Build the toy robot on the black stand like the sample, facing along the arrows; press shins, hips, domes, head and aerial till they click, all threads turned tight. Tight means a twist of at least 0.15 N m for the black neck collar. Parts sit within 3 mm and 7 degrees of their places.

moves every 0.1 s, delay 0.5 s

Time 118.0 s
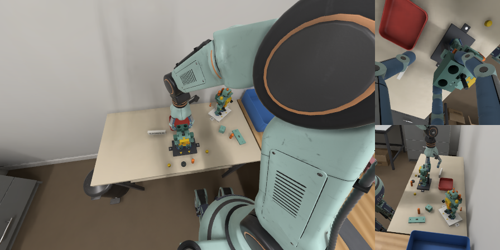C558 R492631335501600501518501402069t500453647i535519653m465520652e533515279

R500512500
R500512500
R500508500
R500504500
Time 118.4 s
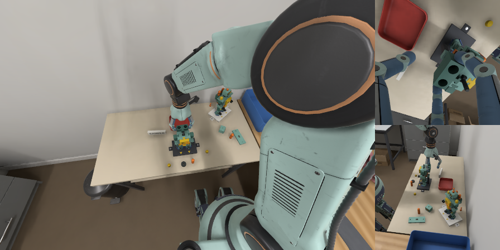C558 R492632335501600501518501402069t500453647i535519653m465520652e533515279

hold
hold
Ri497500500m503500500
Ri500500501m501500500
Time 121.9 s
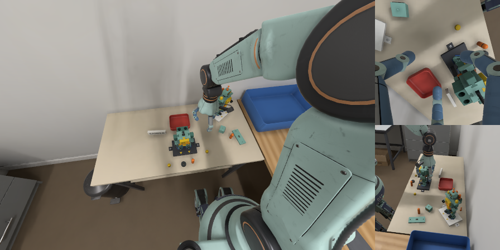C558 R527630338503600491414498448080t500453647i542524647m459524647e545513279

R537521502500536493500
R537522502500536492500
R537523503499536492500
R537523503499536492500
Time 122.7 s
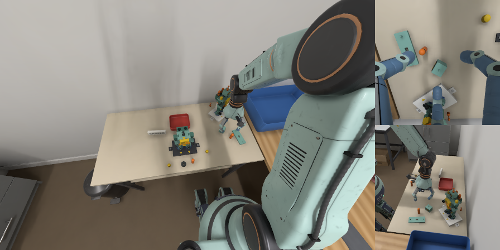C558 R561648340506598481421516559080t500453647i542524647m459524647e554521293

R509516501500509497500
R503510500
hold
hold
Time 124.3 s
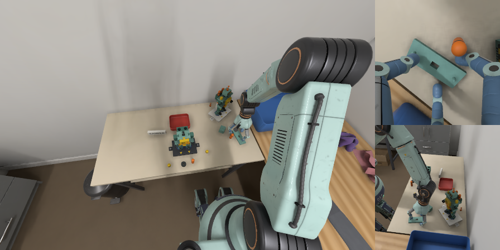C558 R578671341508597477468525591059t500462646i532518646m468519646e563537309

Rt500507500
Rt500508500
Rt500508499
hold
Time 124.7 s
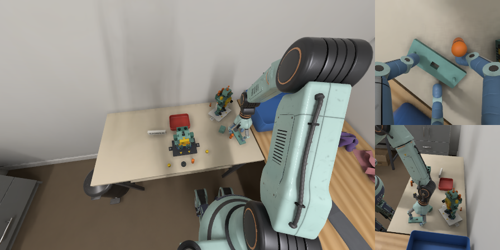C558 R578671341508597477468525591062t500465647i535520647m465520647e563537309

hold
hold
Rt500501500
hold
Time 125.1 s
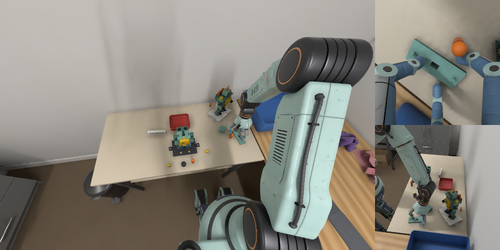C558 R578671341508597477468525591057t500473647i535520647m465520647e563537309

hold
Rm503498501
Ri496498501
Ri497498501m506497500
Ri497498501m503499501
Ri497498501m504499501
Ri497498501m503498501
Ri497498501m503498501
Ri496499501m503498501
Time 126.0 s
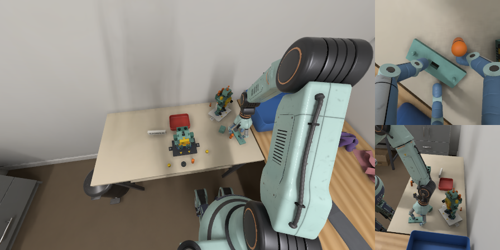C558 R578671341508597477468525592053t500475646i534520647m466519647e563537309

Ri496499501m504499501
Ri496500501m504499501
Ri496500501m504499501
Ri496500501m504499501
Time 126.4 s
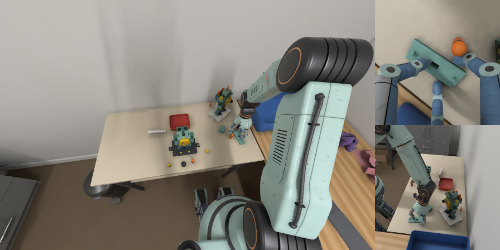C558 R578671341508597477468524592047t500475646i531517648m471516648e563537309

R501502499500500500500
R505502497
R511501494
R513501493m504497500
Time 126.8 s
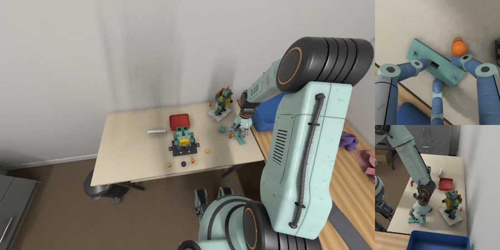C558 R578670342508597477468524592042t500475646i528516650m474515650e563537309

R511501494
R507501496i496499500m504498500
Rm504500500
Ri496498500m503501500
hold
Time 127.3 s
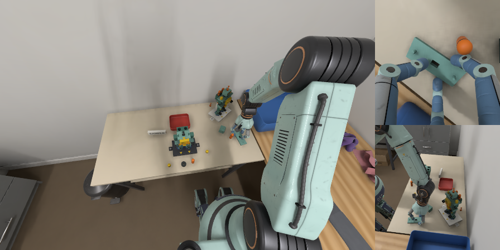C558 R581670340508597477468524592041t500475646i528516650m475514651e565536308

Ri502501500m497502500
Ri504503500m495503500
Ri504504500
Ri505504500m495503500
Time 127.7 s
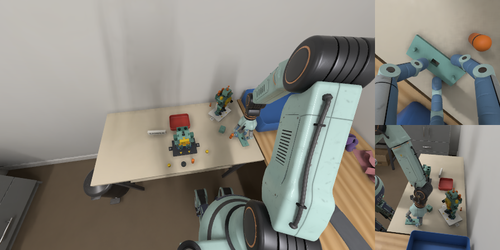C558 R583670339508597477468524592040t500475646i528516651m476512651e566536307

Ri505504500m494504500
Ri504504501m493504501
Ri501503501
Ri498501501m497502501
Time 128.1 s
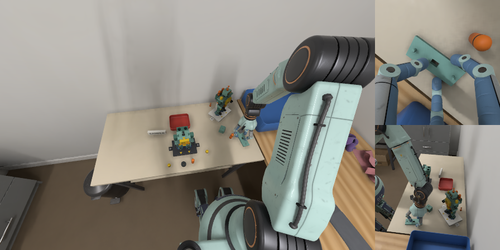C558 R583670339508597477468524592043t500476646i529517651m473514651e566536307

Ri496499501m500501501
hold
hold
hold
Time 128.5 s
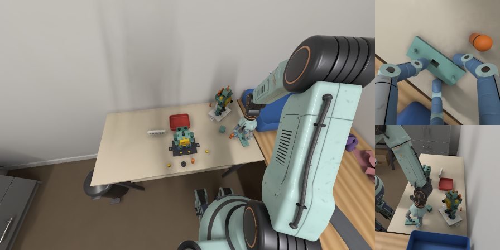C558 R583670339508597477468524592048t500475647i531518651m469516651e566536307

hold
R500495500
R500485500
R500472499i504501499m499501499
R500463499i504501499m497502499
R500458500
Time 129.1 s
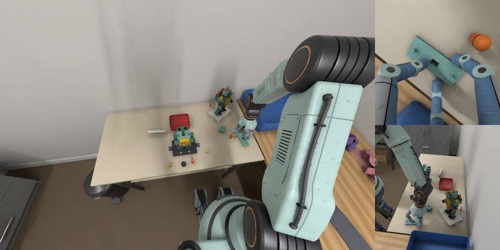C558 R583670339508597477468524592046t500475647i528517652m469516652e566535307

R500456501500500500500i503502499m497503499
R500456500i503502499m497503499
R500456500i503502499m497502499
R500460500i503502499m498501499
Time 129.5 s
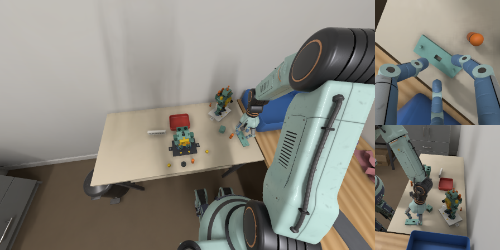C558 R583659339508597477468524592048t500475647i530518651m469517651e564529301

R500463500
R500472500i501500499m500500499
R500482500m501500499
R500492500i500499499m501499499
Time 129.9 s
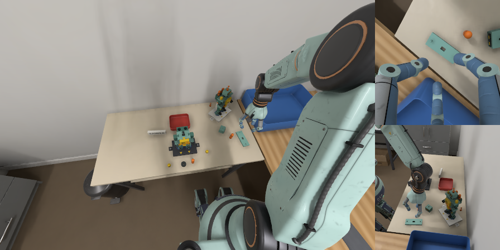C558 R584639339508597478468524592053t500475647i533520650m465520650e562520290

Ri499499499m502499499
Ri499499499m502499499
Ri498499499m502499499
hold
